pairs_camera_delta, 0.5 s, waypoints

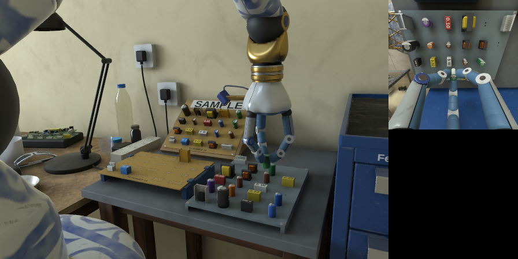R 145 51 591, 5 97 26, 85 -18 49, 11, tips 0 -13 146, 12 7 146, -12 7 146. Base. Camera 277, -5 -97 -24

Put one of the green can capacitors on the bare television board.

position x=-102 y=-19 z=+96 rotation rx=-0.1 ry=+0.0 rz=+0.1 grip=-11 thumb thumb_x=+0 thumb_y=+7 thumb_z=-4 index index_x=-10 index_y=-5 index_z=-6 middle middle_x=+9 middle_y=-5 middle_z=-6 | base forward=+0 left=+0 turn_left=+0.0
